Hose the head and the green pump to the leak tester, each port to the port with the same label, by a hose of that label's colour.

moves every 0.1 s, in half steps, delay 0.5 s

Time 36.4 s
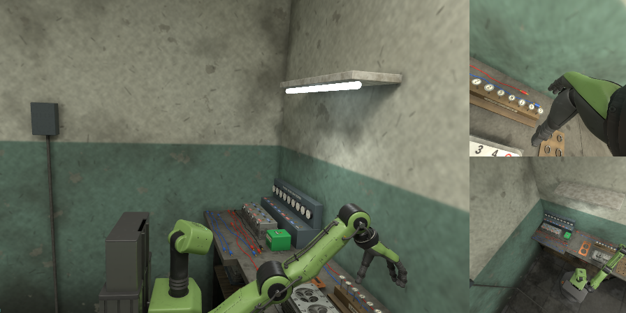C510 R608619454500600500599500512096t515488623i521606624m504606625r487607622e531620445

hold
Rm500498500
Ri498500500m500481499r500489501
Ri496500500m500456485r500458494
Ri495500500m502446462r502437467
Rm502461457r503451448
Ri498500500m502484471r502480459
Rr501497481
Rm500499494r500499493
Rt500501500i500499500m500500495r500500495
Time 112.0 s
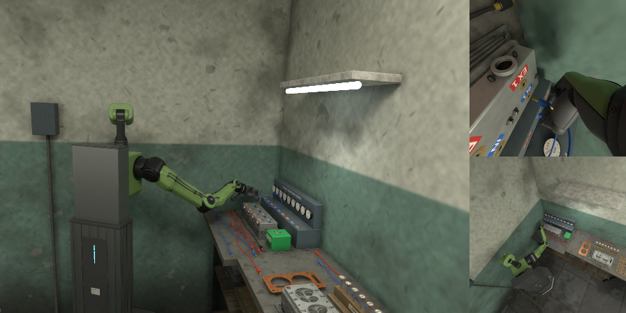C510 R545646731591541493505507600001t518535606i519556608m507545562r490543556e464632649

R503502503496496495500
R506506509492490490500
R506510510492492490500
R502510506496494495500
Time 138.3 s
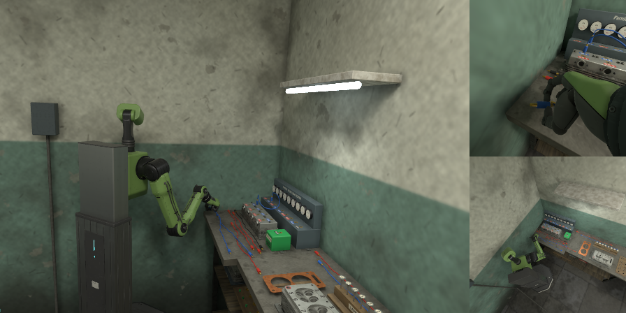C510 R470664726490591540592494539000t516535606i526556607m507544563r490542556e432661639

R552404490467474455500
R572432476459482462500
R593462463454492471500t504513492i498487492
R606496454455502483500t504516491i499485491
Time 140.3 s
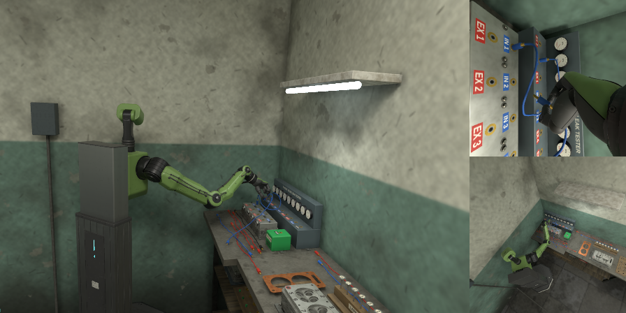C510 R560635693555572457557505582001t522536605i518557608m507546562r490544555e475623643

R503510501t500519488i505480486
R498502501501498497500t499515491i503484489m500500499r499501499
Rt499511494i503488492
Rt498510495i502489493r500500499
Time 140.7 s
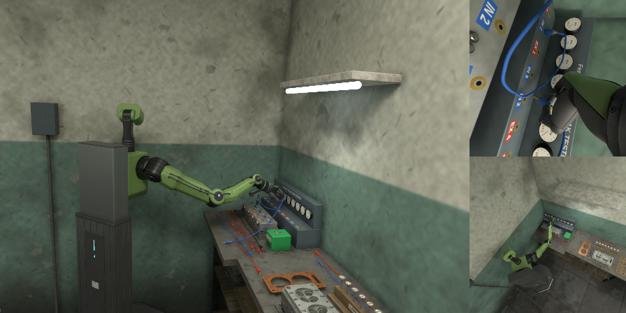C510 R579638686575552460543507590001t521536605i518557608m507546562r490544555e476621640

Rt499510495r500499500
hold
hold
hold
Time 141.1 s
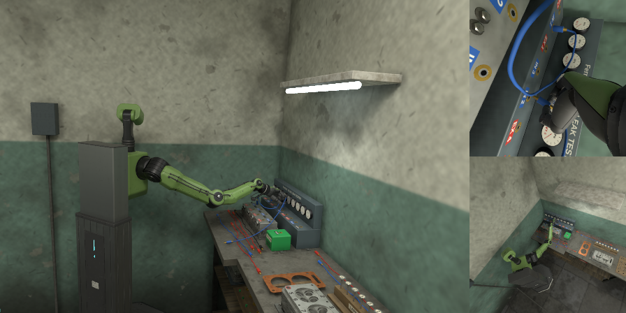C510 R580640686578549461541507591001t521535605i519557608m507546562r490544555e476622639

R499500503m500500501r500500501
hold
hold
hold
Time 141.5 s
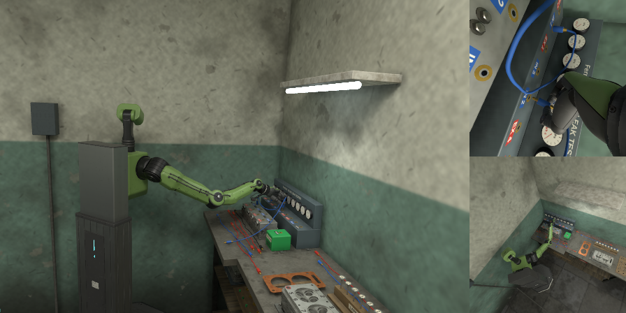C510 R580640686578549461541507591002t519535606i518557608m507546561r489543555e476622639

R501500504490494497500
R503502507481488495500
R504504509476486494500
R505504507481488495500t500512494i503487493
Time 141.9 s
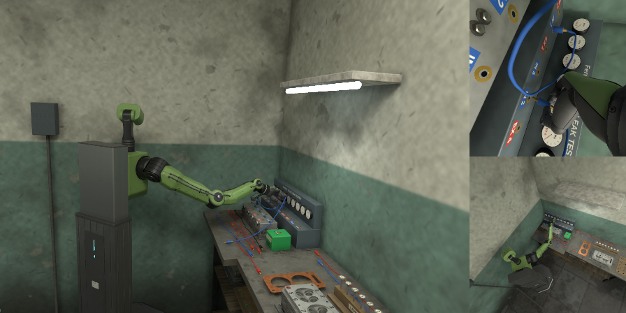C510 R580640687578549461541507591002t519535606i518557608m507546562r489543556e476622639

R501506504488492496500
R501508502
R498508501
hold
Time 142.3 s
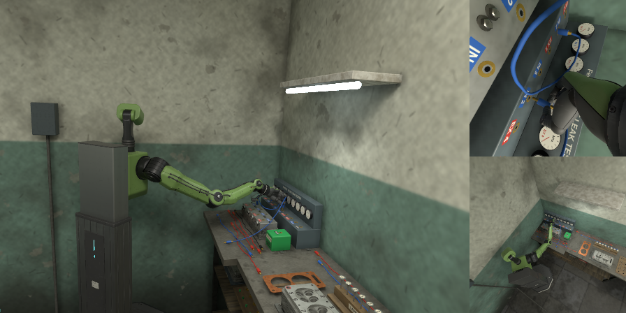C510 R581640688582543462535515592002t519535606i518557608m507546562r489543556e476622641

R498502501
R500502500
hold
hold
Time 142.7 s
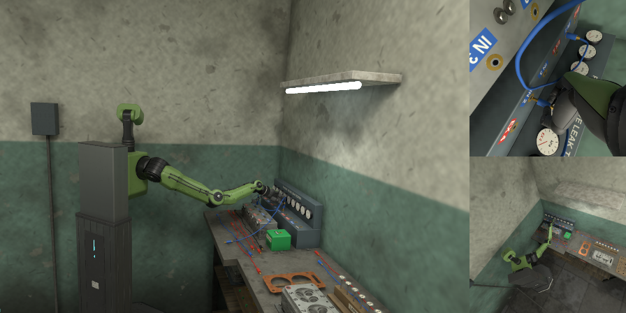C510 R581642688584540462532520593001t519535606i518557608m507546562r489543556e476622642

R496504500
R493504498
R492504497t501514493i503486491
R494506496500500500500t501516492i503483490
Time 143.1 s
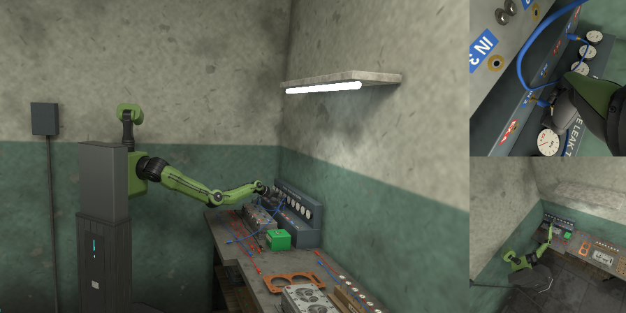C510 R581642688584540462532520593001t519535606i518557608m507546562r489543556e476622641

R495502498508502499500i503484490
R496502495515506500500t501513494i503486492
R497504493520508503500t501515492i502484490
R500504494520508503500t502518490i504482488
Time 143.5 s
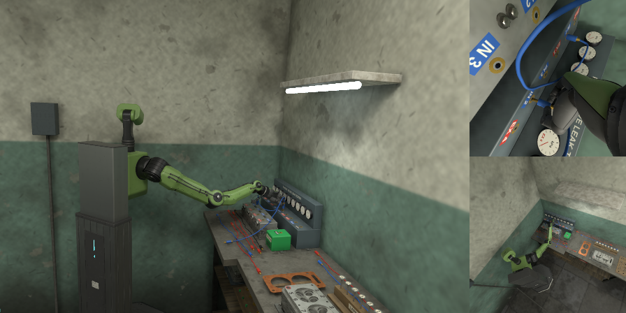C510 R580642688584540462532520593001t518535606i518557608m507546562r489543556e475623640

R499504496513506501500t502520488i504480486
R499504498t503522486i505478484
Rt503524484i505476482
Rt504525482i506475480
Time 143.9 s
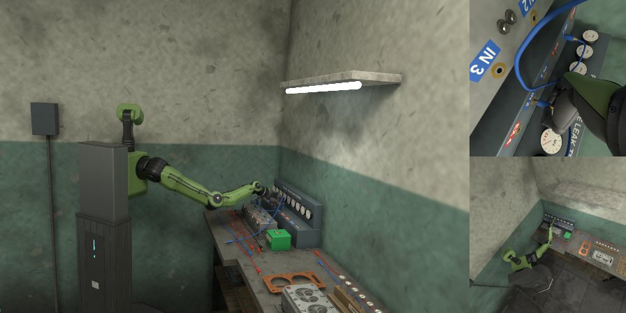C510 R579643687583543463535511593001t518535606i518557609m507546562r489543556e475625638

hold
hold
R498508501503506507500t504527481i507473479
R498512501505510513500t504527480i507473478
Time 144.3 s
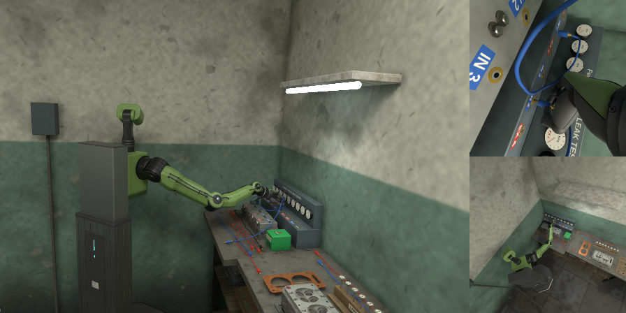C510 R579643687582546464538505593001t518535606i518557609m507546562r489543556e475625637

R497516499508508510500
R497520499508504503500i507472477
R497526497508500499500
R497528497509498496500
R497530497509498496500
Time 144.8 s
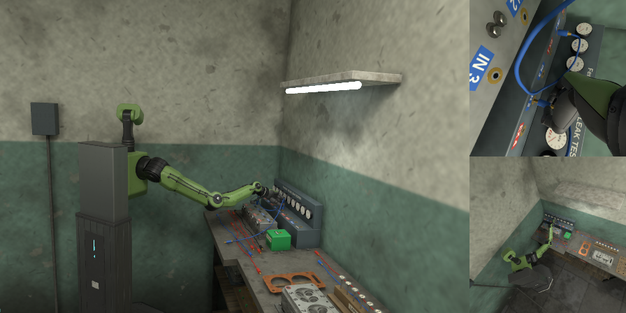C510 R579643687579549463540505591001t517536606i518558609m507546562r489543556e475624638

R499536496508498499500
R500538496508498499500
R502540493506498500500
R502538493509498501500
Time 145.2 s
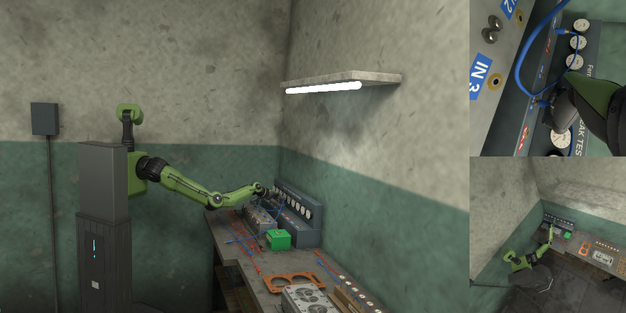C510 R579644686579551465541498591000t516536606i518558609m507546562r489543556e475625636

R500538494511498500500
R500538494507498502500
R502538495499500503500
R507530497488502507500
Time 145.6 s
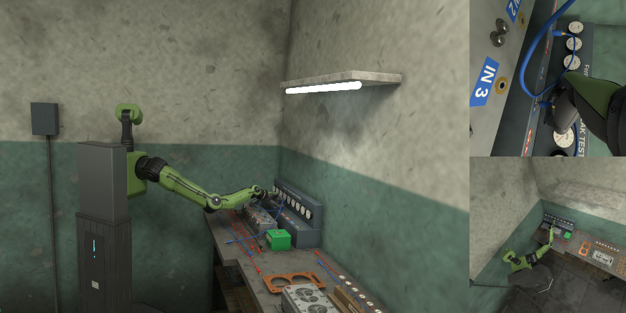C510 R578646686581550471539490591000t513537605i518559609m507546562r489543556e474627633

R509530496480504510500
R509530496486502508500
R507530495497500503500
hold
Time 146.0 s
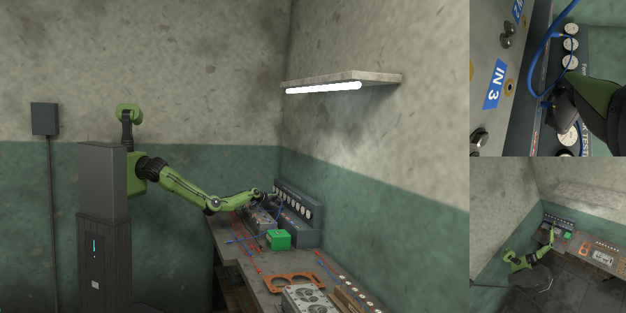C510 R578647686583550475538484591000t512538605i518559609m507546562r489543556e474629630

hold
hold
R506520498488502507500
R506512500480504510500
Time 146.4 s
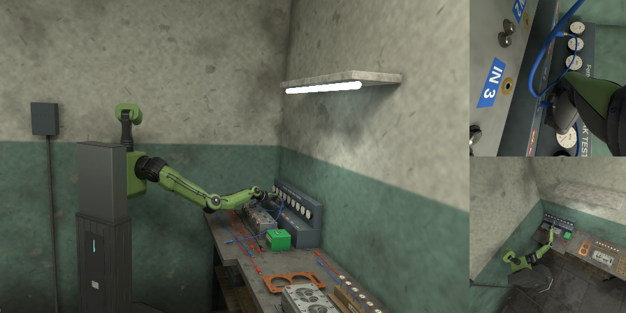C510 R578647686581550471539490592000t512537605i518559609m507546562r489543556e474628633

R505504502478504511500
R503496503480502510500
R503494501
R503492501
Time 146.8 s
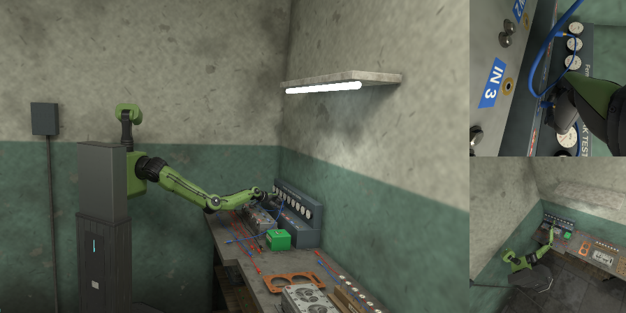C510 R578647686581551470539491592000t513537605i518559609m507546562r489543556e474627634

R502494499498500501500
hold
R500494500
hold
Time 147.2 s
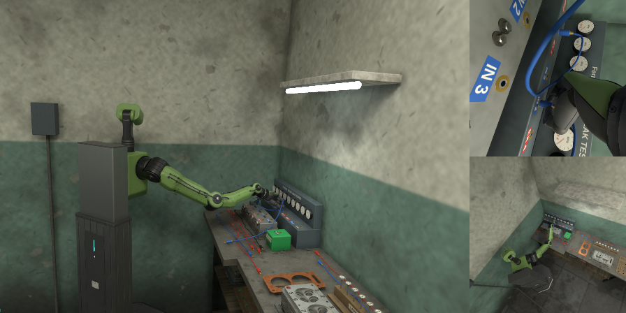C510 R579646687577551462541505591000t515537606i518558609m507546562r489543556e475625639

hold
Ri507472478
Rt504519487i505479485m500499503r500499502
Rt502504497i501495495m500499506r501497506
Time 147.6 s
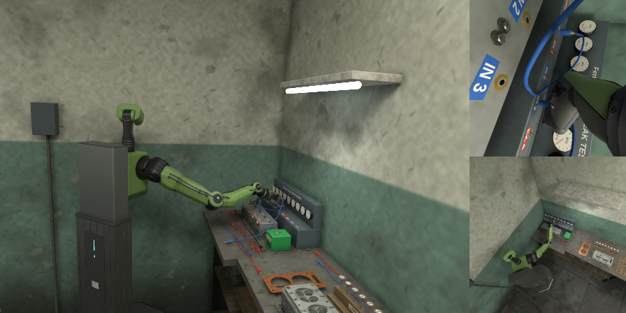C510 R579646687577551462541506591000t516537606i518558609m507546562r489543556e475624639

Rt501492502i499508499m500498508r500499507
Rt501489502i499510499m500500506r500499506
Rt500489502i499510500m499501504r500499505
R500502500t500496499i500504500m500500504
Rt500500499m500499503
Rt500502499i500499501
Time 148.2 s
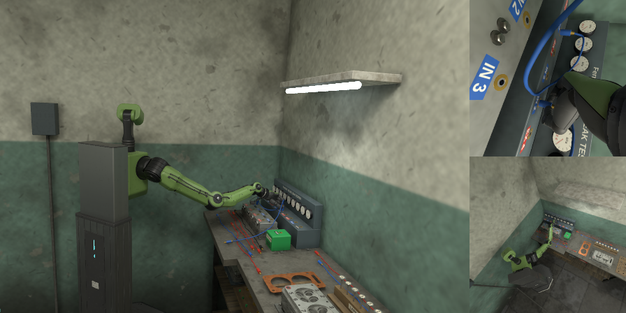C510 R579646687577551462541506591001t517535606i518559608m507544567r490541560e475624639

R494496502
R487492505
R478482509
R469472514
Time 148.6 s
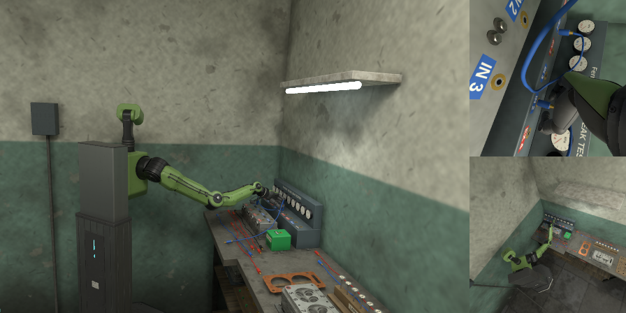C510 R579646687577551462541506591016t517525607i517569607m506544573r490540566e475624639

R462460517501502504500
R452460519504506509500
R428480520513518523500
R407506515520530535500
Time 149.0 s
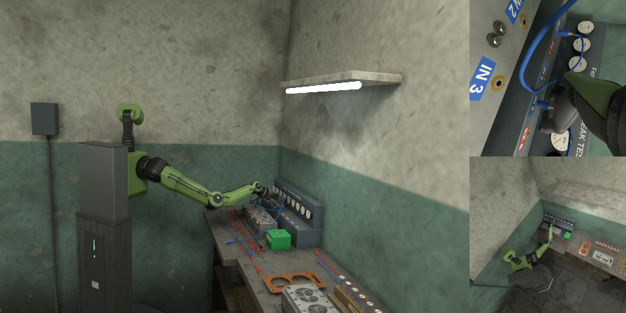C510 R577645687577551462541506591014t517526606i517568608m506543574r490540566e475625638

R404528497521542541500
R414536474520550539500
R423532453519556531500
R430522444518558523500
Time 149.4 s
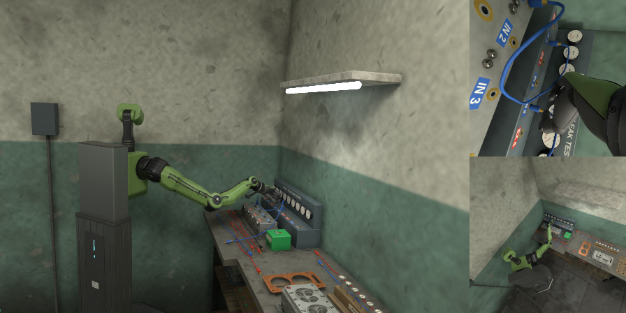C510 R568637691574555461544505590014t517526606i517568608m506543574r490540566e474627638

R440512453515548516500
R454508471510534509500
R475504486504518505500
hold
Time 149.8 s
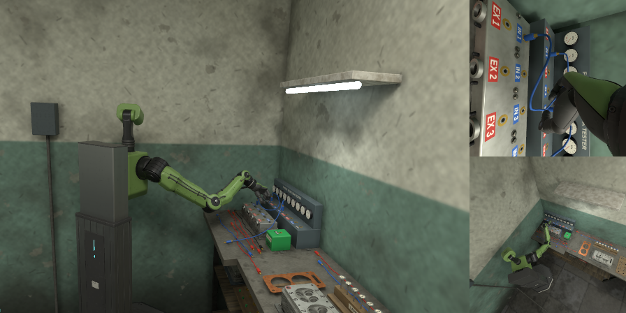C510 R549644689543577453567507574014t517526606i517568608m506543574r490540566e472630638

hold
R500500500
hold
hold
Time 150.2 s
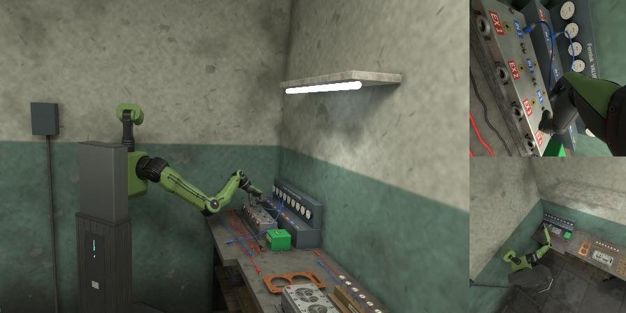C510 R537646681521585452585509552014t517526606i517568608m506543574r490540566e471632634

R500494500e500494500
R500482500e500482500
R500468500e500468500
R500456500e501458502
R498446501e501452504
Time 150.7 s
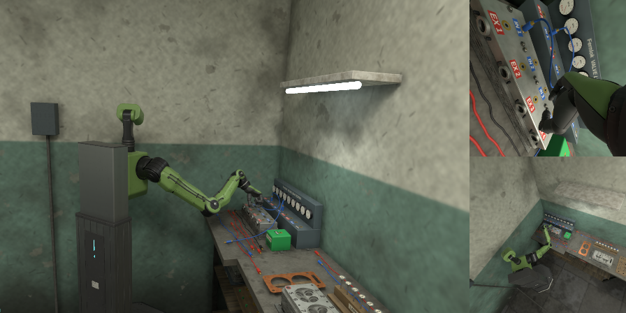C510 R536646680520585451585509551014t517526606i517568608m506543574r490540566e471632634

R498446501e501452504
R500452500e501454502
R500458500e500456500
R500458500e500456500
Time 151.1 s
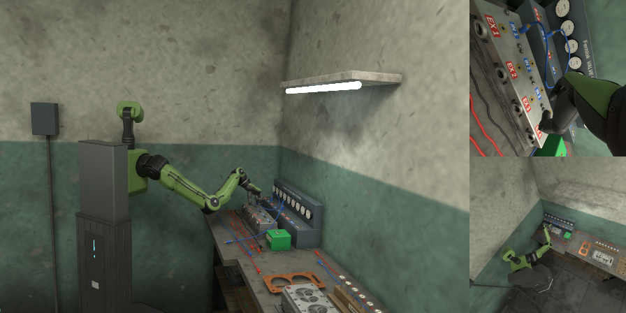C510 R536641680520585451585509551014t517526606i517568608m506543574r490540566e471626634

R500456500e500456500
R500456500e500456500
R500456500e500456500
R498458501e500458500
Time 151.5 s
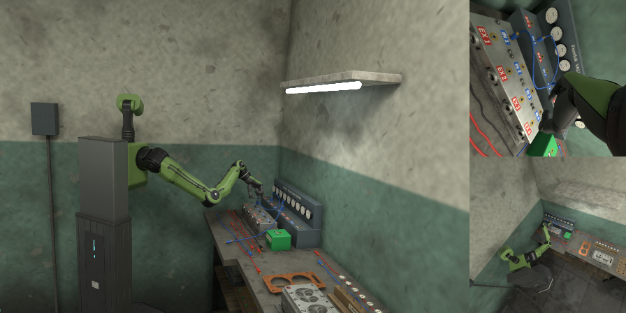C510 R536630680520585451585509551014t517526606i517568608m506543574r490540566e471617635

R498460501e500458500
R498456501e500456500
R500456500e500454500
R500456500e500454500
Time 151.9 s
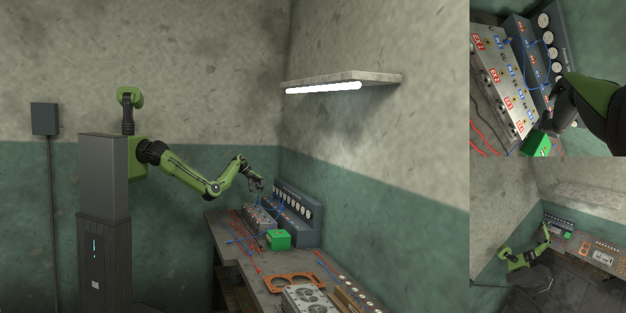C510 R537621680520585451585509551014t517526606i517568608m506543574r490540566e472608635

R500462500e499458498
R500472500e497466497
hold
hold
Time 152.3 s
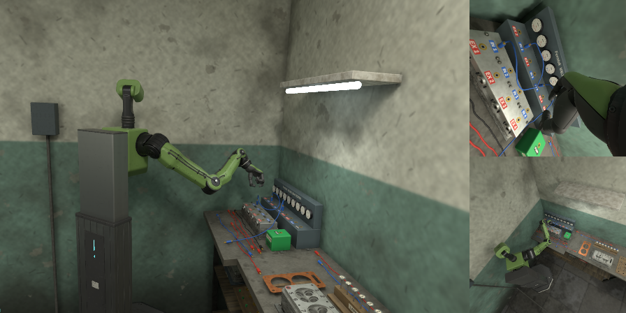C510 R536612680520585451585509551014t517526606i517568608m506543574r490540566e471599635

hold
hold
hold
hold
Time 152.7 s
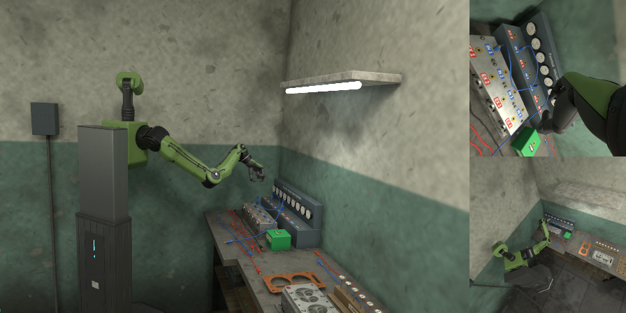C510 R536607680520585451585509551014t517526606i517568608m506543574r490540566e471592634

B493500498
B482500493
B472500489
B473500489
R496494495 B485500493
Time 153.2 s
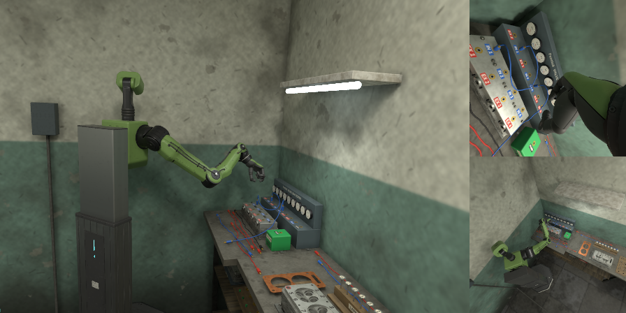C510 R536607680520585451585509551014t517526606i517568608m506543574r490540566e471592634

hold
hold
hold
hold
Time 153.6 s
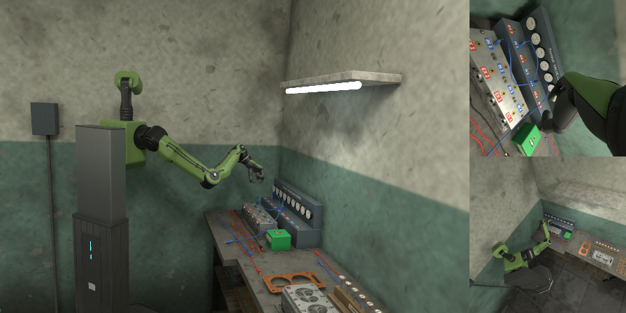C510 R534607670519585451586509549014t517526606i517568608m506543574r490540566e467592624

hold
hold
hold
hold
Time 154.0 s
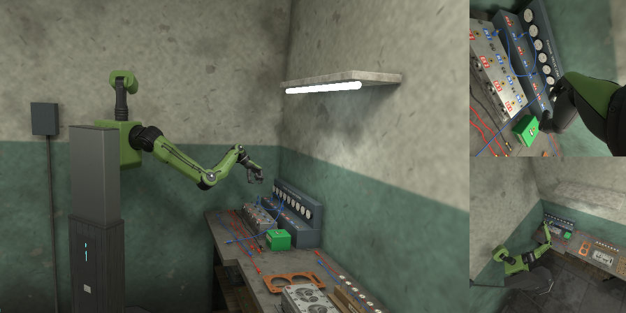C510 R534607668518585451587509549014t517526606i517568608m506543574r490540566e467592623

R500500500
hold
R496510489500506504500
R491530478497516510500
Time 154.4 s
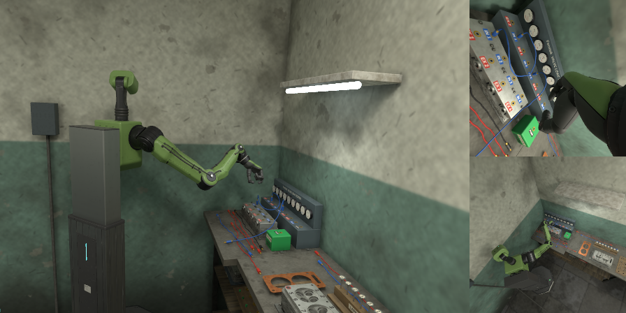C510 R533606666519585451587509549014t517526606i517568608m506543574r490540566e467592623

R484556459494532517500
R472574440492546524500
R464584430491556525500
R460588432489560521500
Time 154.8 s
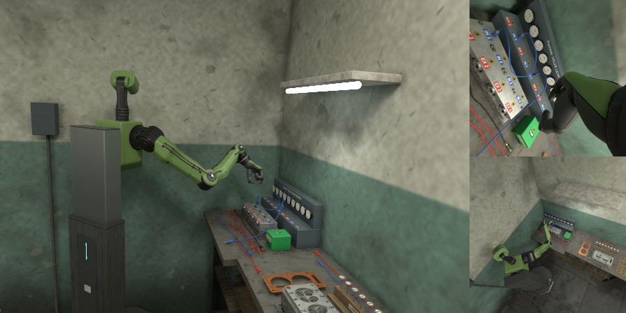C510 R533607667518585451587509549014t517526606i517568608m506543574r490540566e467592623

R461590434488558520500
R461594434483554522500
R460594432481552523500
R455594430478550521500
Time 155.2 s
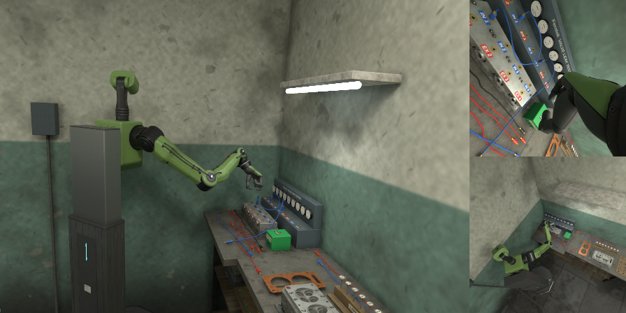C510 R528619657494584446594523525014t517526606i517568608m506543574r490540566e466594621

R446590429477550518500
R438584430473552513500
R436578437473552502500
R439572449471552488500
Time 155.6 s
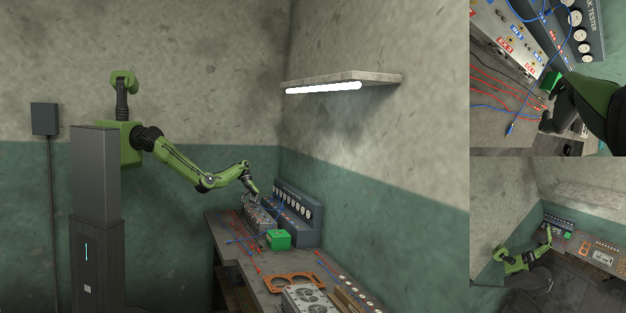C510 R519637643460575447591538484014t517526606i517568608m506543574r490540566e464596621

R451558463476544482500
R469538480484530481500
R486520491490516487500
R494508496497508493500
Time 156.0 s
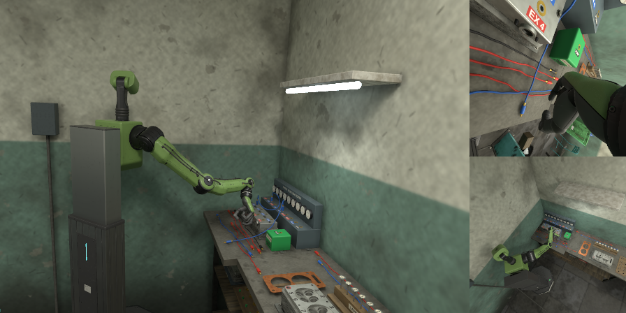C510 R507655630433560455573541446014t517526606i517568608m506543574r490540566e462599623

R500502500499502496500
hold
hold
hold
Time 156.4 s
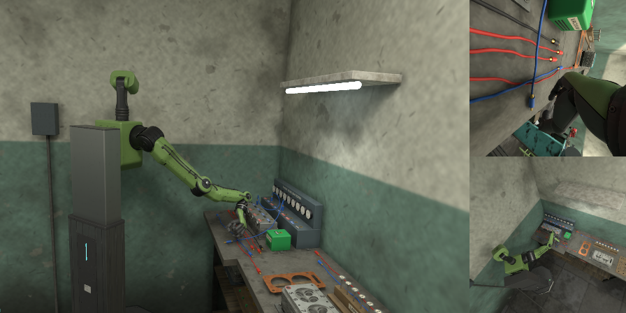C510 R498666623430562465559524423014t517526606i517568608m506543574r490540566e459602623

hold
hold
R502500499
hold
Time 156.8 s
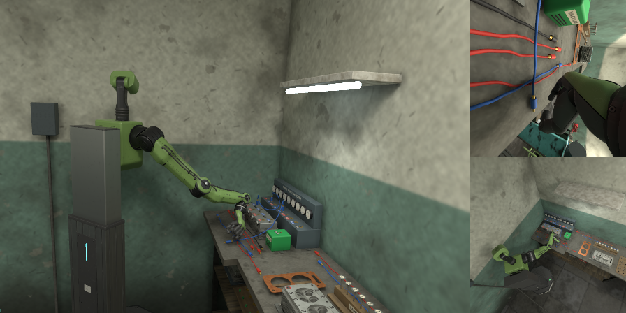C510 R498666623430563466558521421014t517526606i517568608m506543574r490540566e458602622

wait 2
R501514502499510486500
R503528503496518469500
R501540504495526459500
R501542502496528457500
R498532501498522467500
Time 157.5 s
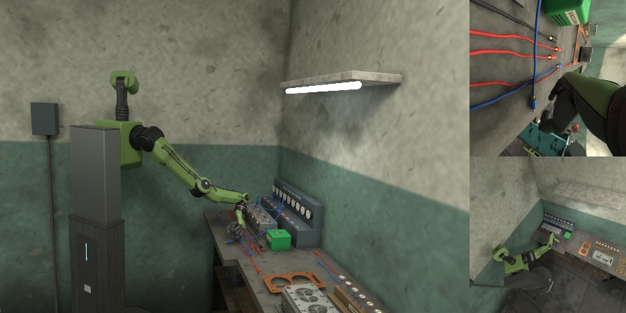C510 R498666623430563466558522421014t517526606i517568608m506543574r490540566e459602622

R500518500498512479500
R500508500499506492500
R500504500500502496500
hold
